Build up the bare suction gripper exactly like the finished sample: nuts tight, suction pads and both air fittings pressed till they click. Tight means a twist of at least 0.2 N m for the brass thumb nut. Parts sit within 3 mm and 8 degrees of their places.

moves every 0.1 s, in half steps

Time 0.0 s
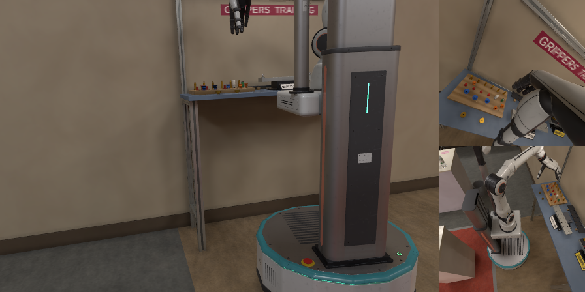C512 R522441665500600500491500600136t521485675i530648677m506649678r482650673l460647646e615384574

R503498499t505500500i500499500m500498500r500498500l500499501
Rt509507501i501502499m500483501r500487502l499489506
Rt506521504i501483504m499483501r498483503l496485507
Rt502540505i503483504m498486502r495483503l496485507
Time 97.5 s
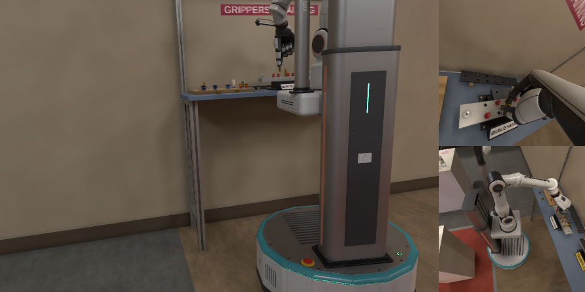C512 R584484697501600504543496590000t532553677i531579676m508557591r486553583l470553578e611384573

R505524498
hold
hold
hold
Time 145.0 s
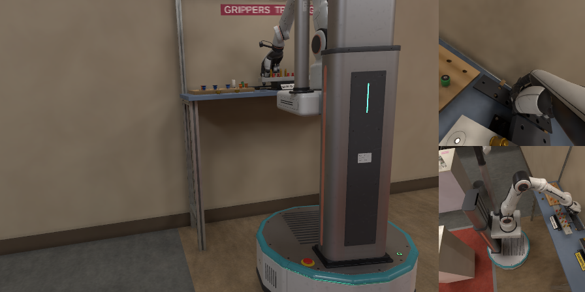C512 R570510726500600500475500597000t536610638i530618678m507561662r486553584l470553578e602389610

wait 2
R497498494
R492498489
R489498487
R488498489i499487500
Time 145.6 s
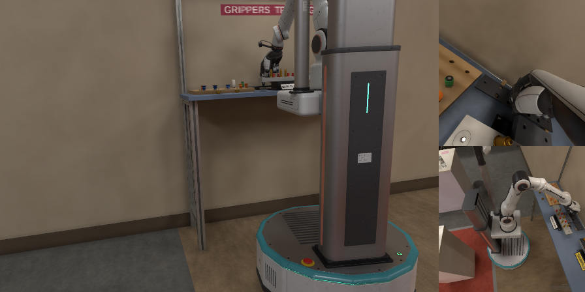C512 R569510724500600500476500597000t536610638i530618678m507561662r486553584l470553578e602389609

R486500488
R488500489
R492500494
hold
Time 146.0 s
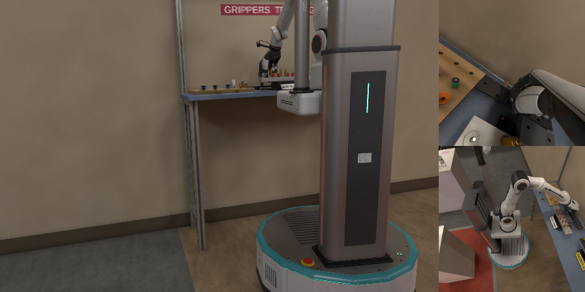C512 R566510723500600500476500597000t536610638i529618678m507561662r486553584l470553578e601389608

hold
R500486496
R499472497500498500500
R502464510502492501500
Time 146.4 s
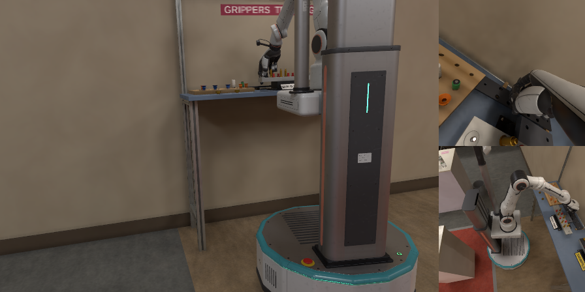C512 R566507723500600501476500597000t536610638i530618678m507561662r486553584l470553578e602388606

R506472519502488501500
R507492517502490501500
R505512507502494501500
R504514502
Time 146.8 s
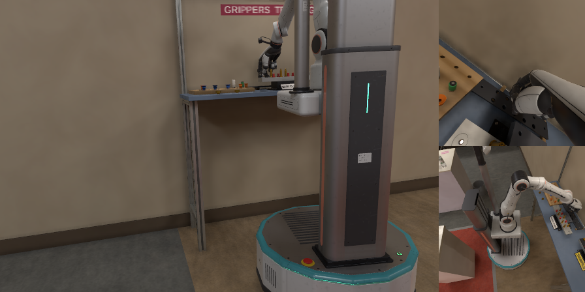C512 R567505726500600502469499595000t536610638i530618678m507561662r486553584l470553578e602389608

hold
hold
hold
Rt499498501i500508500m499509507
Rt494479519i500511500m499513509
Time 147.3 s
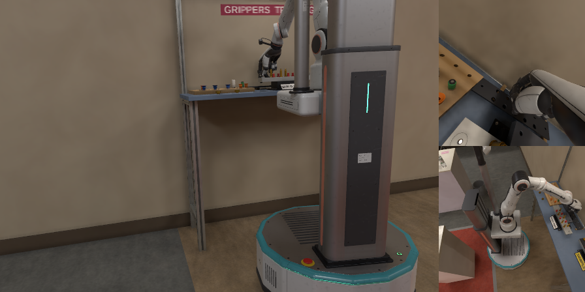C512 R567506726500600502469498595000t536609638i530619678m507562663r486553584l470553578e602389608

Rt493474524i500511500m500514509
Rt494475521i500509500m500514508
Rt495476515m500514507
Rt495474512m500514505
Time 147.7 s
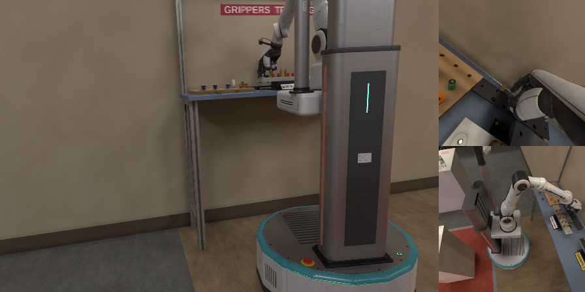C512 R567506726500600502469498595005t528581663i530632678m507582675r486553584l470553578e602389608

Rt494470512m500512503
Rt495473509m500512502
Rm500512502
Rm500512501
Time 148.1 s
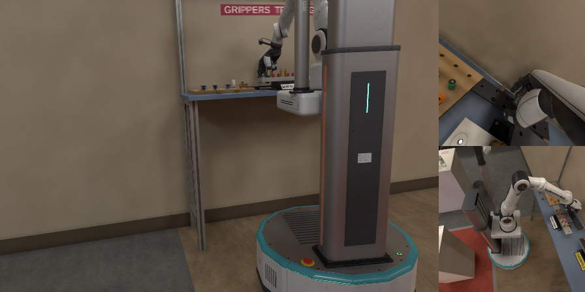C512 R567506726500600502469498595046t522547676i530633678m507597679r486553584l470553578e602389608

Rm499512501
Rm499512501
Rm499509499
Rm500512500
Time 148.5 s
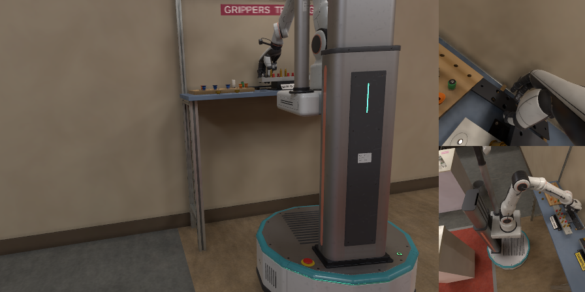C512 R567506726500600502469498595056t522545677i530633678m506612680r486553584l470553578e602389608

Rm500512500
Rm500513500
Rm500512499
Rm500510499
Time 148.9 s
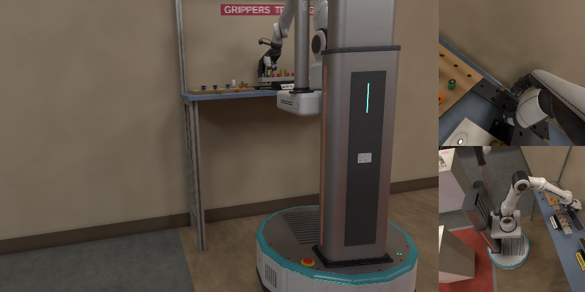C512 R567506726500600502469498595064t522545677i530633678m506627679r486553584l470553578e602389608

Rm500506499
hold
hold
hold
R504512502502502501500
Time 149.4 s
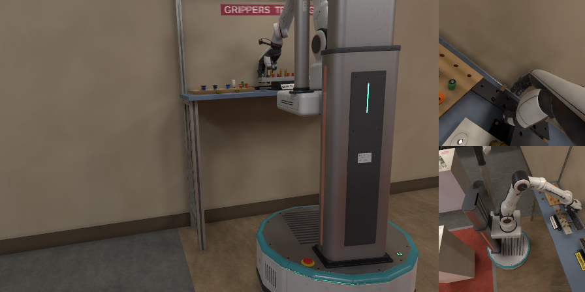C512 R567506726500600502469498595067t522545677i530633678m506633678r486553584l470553578e602389608

R503526506502504501500
R503534504
R501530503m500501499
R502520501m500503499
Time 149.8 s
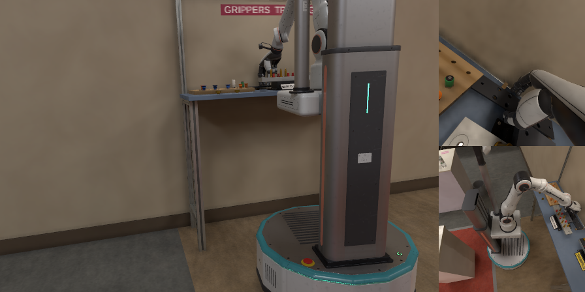C512 R567512727499600503471497595066t522545677i530633678m506631678r486553584l470553578e601390612

R502508501m500505498
Rm500507498
Rm500508498
Rt501515498i500491500m500504500
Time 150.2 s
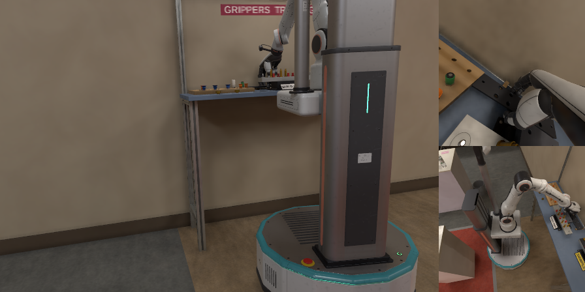C512 R567513727499600504471496596067t522545677i530633678m506634677r486553584l470553578e601390612

Rt501518498i500486501m500487501
R500496504t501518497i500487500
Rt501516496i500483500
Rt501519494i500483500m500491499
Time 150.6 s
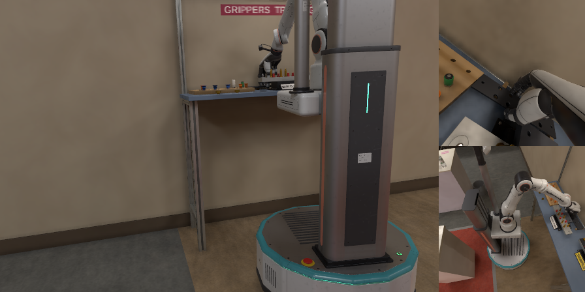C512 R567513727499600504470496595053t522552678i530626678m506627678r486553584l470553578e601391612

Rt500521494i500483500
R501500498t500523493m500490500
Rt500524493m500490500
Rt499524493m500489500
hold
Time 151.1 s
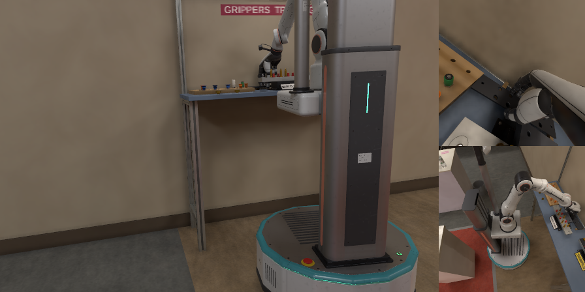C512 R567513728499600503471497596052t521551678i530625678m506626678r486553584l470553578e601391612

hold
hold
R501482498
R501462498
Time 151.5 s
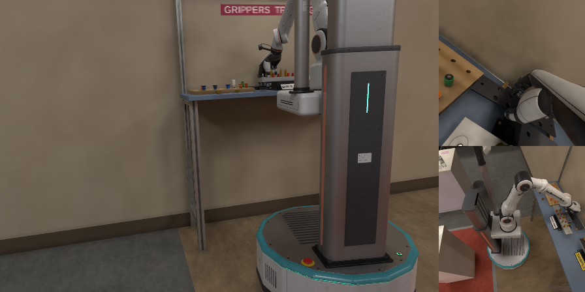C512 R567512727500600502471498596053t519551679i530624679m506626679r486553584l470553578e601390612

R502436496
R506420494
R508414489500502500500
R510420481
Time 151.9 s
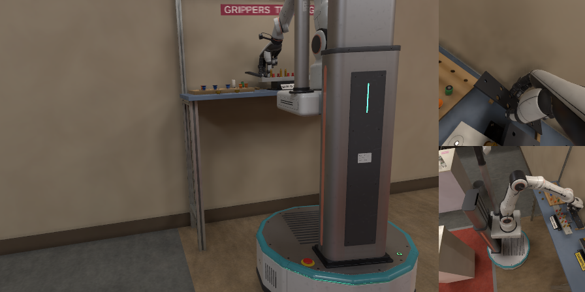C512 R568497726499600503471497596049t517552678i531624679m506621678r486553584l470553578e603387604

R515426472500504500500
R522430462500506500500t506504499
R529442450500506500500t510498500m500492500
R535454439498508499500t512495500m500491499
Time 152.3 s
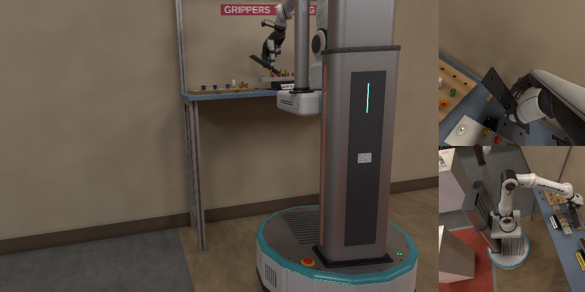C512 R572483719499600504475496597050t519548679i531621679m506616678r486553584l470553578e606384590

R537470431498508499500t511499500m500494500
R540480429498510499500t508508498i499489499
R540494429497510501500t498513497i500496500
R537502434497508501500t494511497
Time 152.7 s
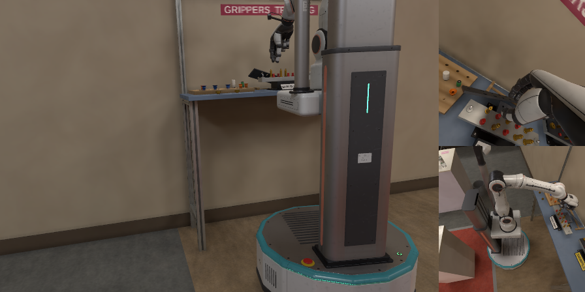C512 R581478704499600504482496598036t529552678i530608678m506610678r486553584l470553578e610383573

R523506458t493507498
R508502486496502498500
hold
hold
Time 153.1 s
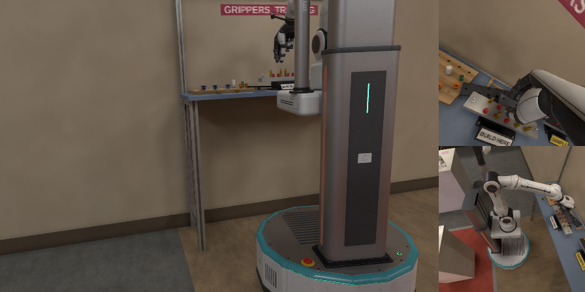C512 R584478699499600503484496599029t522558676i530606678m506610678r486553584l470553578e611384568

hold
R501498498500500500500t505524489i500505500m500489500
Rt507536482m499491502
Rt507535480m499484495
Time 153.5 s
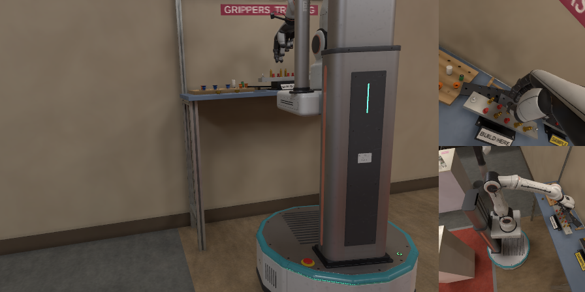C512 R584478699499600503484497599006t526578667i530610678m506602679r486553584l470553578e611384568

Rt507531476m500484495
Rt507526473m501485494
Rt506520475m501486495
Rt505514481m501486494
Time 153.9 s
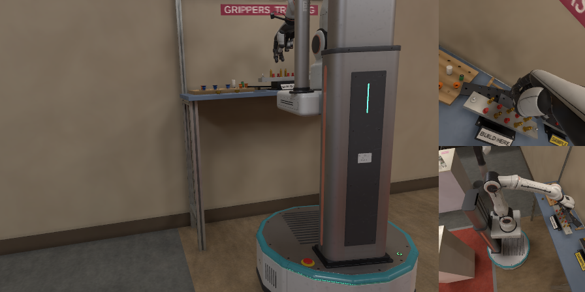C512 R584478699499600503484497599000t533608643i530616678m506584672r486553584l470553578e611384568

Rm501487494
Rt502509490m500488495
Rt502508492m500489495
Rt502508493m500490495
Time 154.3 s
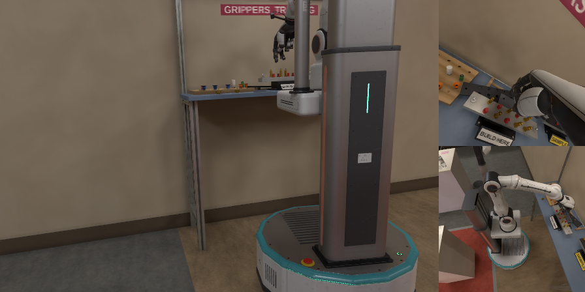C512 R584478699499600503484497599000t534610641i531618678m506568665r486553584l470553578e611384568

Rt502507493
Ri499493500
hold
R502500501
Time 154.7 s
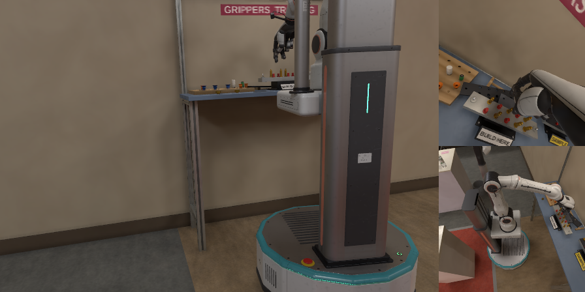C512 R584478699499600503484497599000t534611641i530618678m507561662r486553584l470553578e611384568

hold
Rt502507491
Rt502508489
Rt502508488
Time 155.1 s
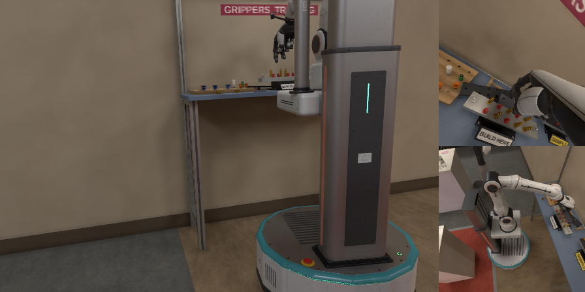C512 R584478699499600503484497599000t534611641i530618678m507561662r486553584l470553578e610384568

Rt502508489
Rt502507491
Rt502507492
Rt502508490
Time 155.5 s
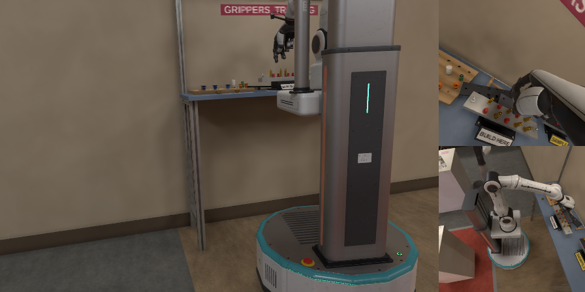C512 R584478699499600503484497599000t535610641i530618678m507561662r486553584l470553578e610384568

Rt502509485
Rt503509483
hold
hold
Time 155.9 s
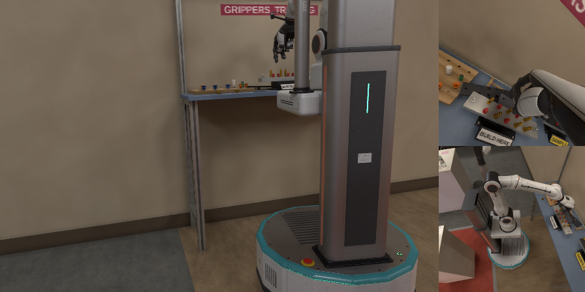C512 R584478699499600503484497599000t535611637i530619678m507561662r486553584l470553578e610384568

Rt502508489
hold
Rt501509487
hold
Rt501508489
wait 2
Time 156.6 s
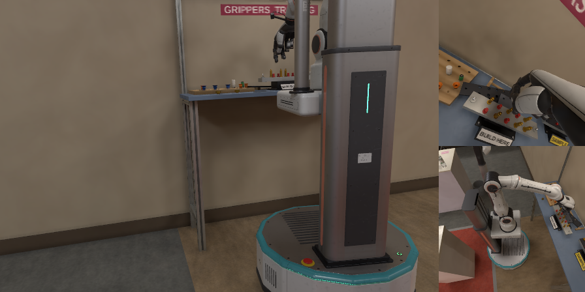C512 R584478699499600503484497599000t536610637i530619678m507561662r486553584l470553578e610384568

hold
Rt501508490
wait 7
R488508505497504501500
R474516515496508500500
R454530527491514500500
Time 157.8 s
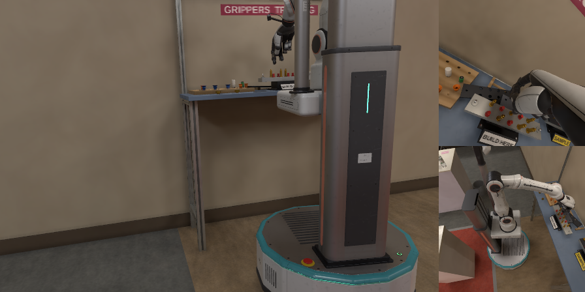C512 R580481701499600500489500599000t536610637i530619678m507561662r486553584l470553578e610384571

R441538534487520500500
R432546539485522499500
R431550540487522500500
R442560533489518499500
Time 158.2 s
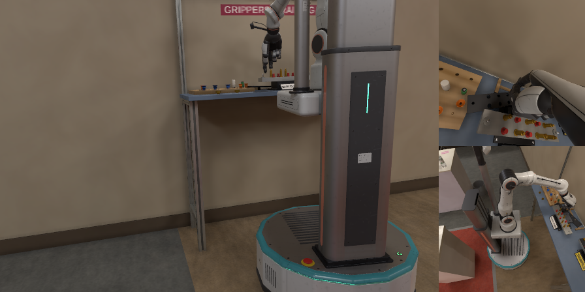C512 R565492709499599489505511599000t536610637i530619678m507561662r486553584l470553578e604384591

R458566523493512501500
R478556511497506501500
R495538502
R502516496
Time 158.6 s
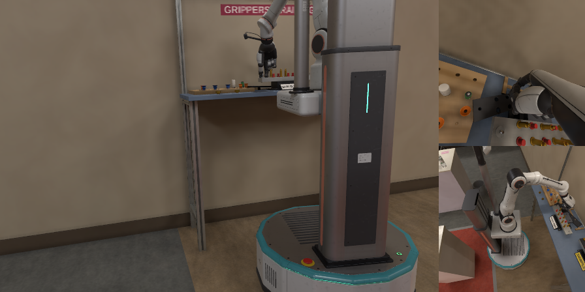C512 R560503711499599486509514599000t536610637i530619678m507561662r486553584l470553578e599387602

hold
hold
hold
hold
Rm502489489
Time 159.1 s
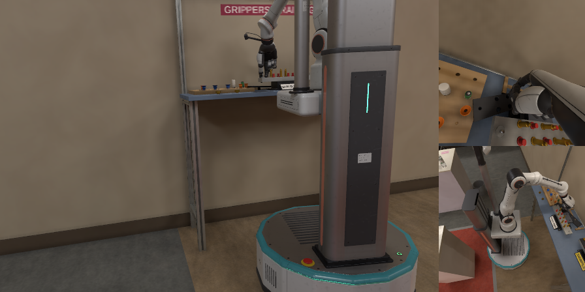C512 R561503711499599487509513599000t536610637i530619678m507561662r486553584l470553578e599387602

hold
Rm501489489
Rm500490488
Rm499491488
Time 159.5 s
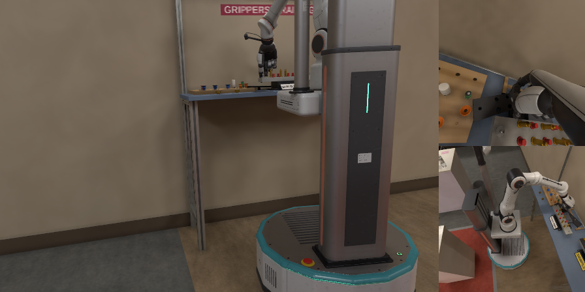C512 R561503711499599487509513599000t536610637i530619678m508546645r486553584l470553578e599387602

Rm499491488
Rm499493488
Rm500495490
Rm500498492
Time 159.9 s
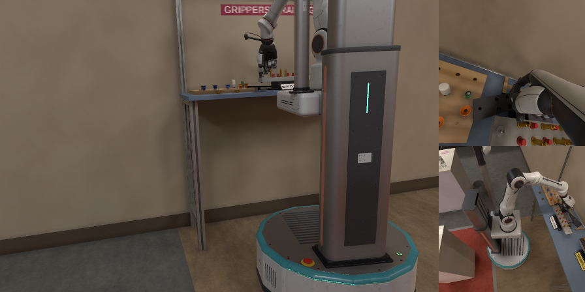C512 R561503711499599487509513599000t536610637i530619678m507537631r486553584l470553578e599387602

Rm500500494
Rm500500495
Rm500501495
R501500498m500501495
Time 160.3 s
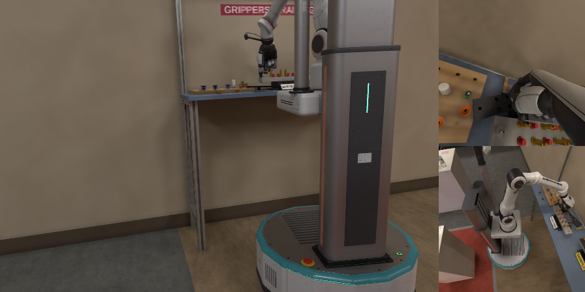C512 R561503711499599487509513599000t536610637i530619678m507538624r486553584l470553578e599387602

R501506494499502502500m500501495
R501512489m500501495
R503516490m500501495
R501516494m500501495
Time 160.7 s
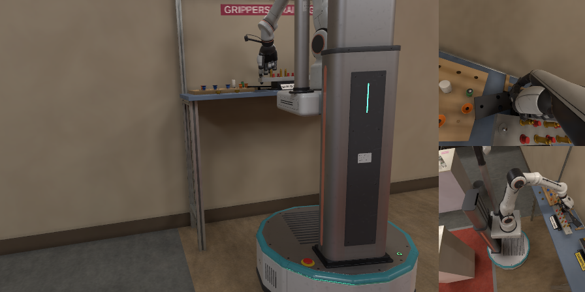C512 R561506710498599486510514598000t536610637i530619678m507539617r486553584l470553578e599387602

R502510496m500502495
Rm500502496
Rm500502496
Rm500502496
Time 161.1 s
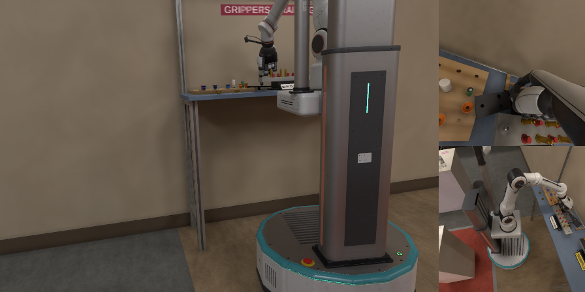C512 R560507710498599486510514599000t536610637i530619678m508541611r486553584l470553578e599387602

Rm500502496
Rm500502496
Rm500502496
R501502498m500502496
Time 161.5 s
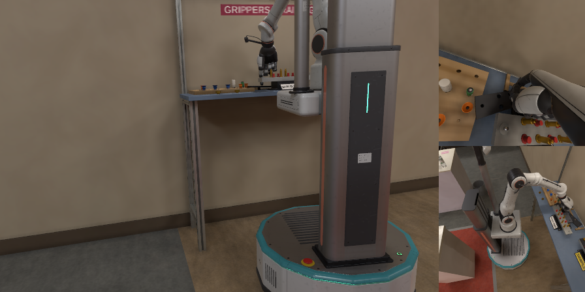C512 R560507710498599486510514599000t536610637i530619678m508544606r486553584l470553578e599387602

R501504498m500502496
R502506496m500503496
R503506499m500503496
R503506499i499486500m500503497
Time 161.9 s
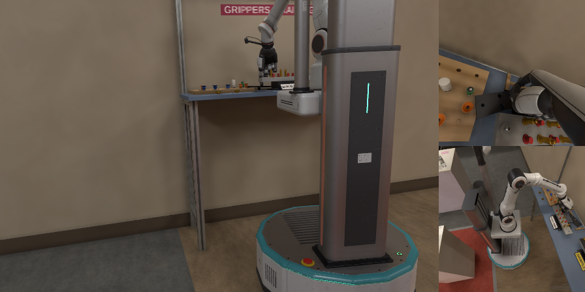C512 R560508710498599486510514599000t536610637i530619678m508548600r486553584l470553578e598387603

R501498498i499485499m500503496
Rm500503496
Rm500503496
Rt501508491m500503497
R503498499m500503497
